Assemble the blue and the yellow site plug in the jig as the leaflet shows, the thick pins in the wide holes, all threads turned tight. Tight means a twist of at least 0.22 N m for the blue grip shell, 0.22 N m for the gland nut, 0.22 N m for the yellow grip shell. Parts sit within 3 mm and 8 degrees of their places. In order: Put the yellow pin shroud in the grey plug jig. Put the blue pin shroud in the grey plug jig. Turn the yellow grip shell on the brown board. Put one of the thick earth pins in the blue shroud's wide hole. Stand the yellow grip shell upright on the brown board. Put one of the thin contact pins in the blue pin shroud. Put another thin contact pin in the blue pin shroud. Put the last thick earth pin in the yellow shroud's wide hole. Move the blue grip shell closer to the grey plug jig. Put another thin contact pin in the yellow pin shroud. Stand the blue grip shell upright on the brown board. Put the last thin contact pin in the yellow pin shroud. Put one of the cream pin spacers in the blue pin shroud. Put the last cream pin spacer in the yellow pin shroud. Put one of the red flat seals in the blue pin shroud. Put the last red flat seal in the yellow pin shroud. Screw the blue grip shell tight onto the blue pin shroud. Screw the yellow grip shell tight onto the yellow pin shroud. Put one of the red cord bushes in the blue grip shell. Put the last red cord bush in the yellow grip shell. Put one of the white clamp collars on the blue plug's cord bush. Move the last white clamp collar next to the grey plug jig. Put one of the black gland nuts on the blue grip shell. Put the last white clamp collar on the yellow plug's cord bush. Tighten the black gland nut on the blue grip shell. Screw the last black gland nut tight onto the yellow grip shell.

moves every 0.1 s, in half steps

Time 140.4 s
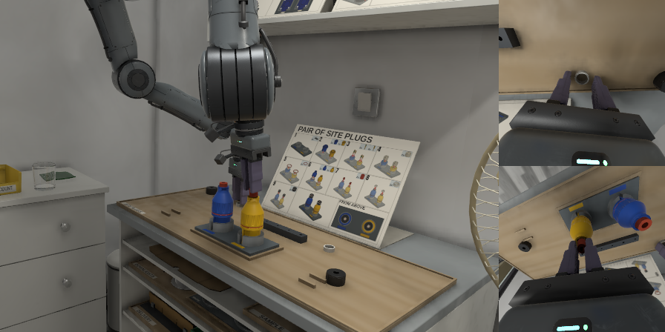C511 R506557486512599507446500584017e497496392 L499590569500600500450500587040e425498530

R497504500 L500522500500500500460
R499504501497500506500
R503508503493500513500
R501514501490500515500
R500518500490500515500
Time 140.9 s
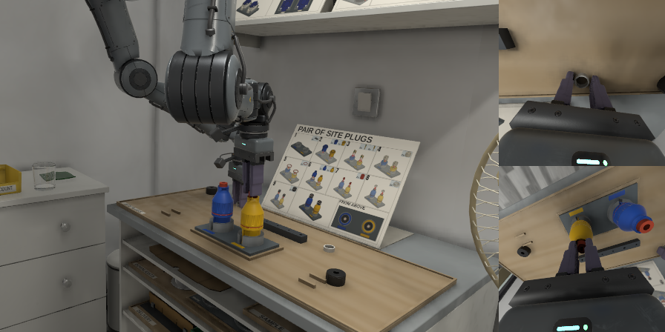C511 R506560486503600502446500584017e486498396 L499592569500600500450500587026e427497531

hold
R500504500
R501502499
hold
hold
hold
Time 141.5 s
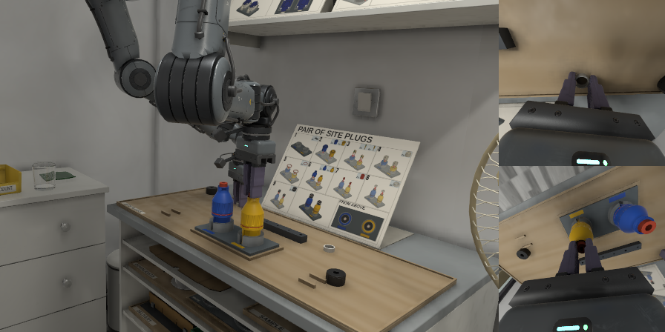C511 R506560486500600500446500584017e482499399 L499592569500600500450500587025e426497531

R501502499500500500514 L500486494
L497470486
L492458460503500497500
R501500499 L488450433503500494500
R503488497 L484448415503500494500
